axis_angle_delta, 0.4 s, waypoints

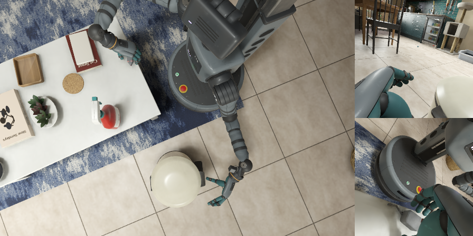R 365 -156 435, 17 20 -97, -95 29 -11, 53, tips 15 11 125, 21 82 126, 4 77 125, -12 77 122, -28 78 109. L 254 588 351, 80 -13 -58, -32 -91 -25, 96, tips 15 12 123, 21 -106 124, 4 -106 125, -13 -107 122, -28 -104 102. Camera 311 259 1465, -4 -6 -100, -92 38 2

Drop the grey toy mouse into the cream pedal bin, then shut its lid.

right position: 0.0 0.0 0.0; rotation: 0.85 -0.53 0.01 0.1; gripper: 3.9; thumb: 0.0 0.7 0.0; index: 0.0 -0.8 0.0; middle: 0.0 -0.8 0.0; ring: 0.0 -0.8 0.0; little: 0.0 -0.6 0.0
left position: 1.8 -0.3 -1.1; rotation: 0.07 -0.14 -0.99 0.4
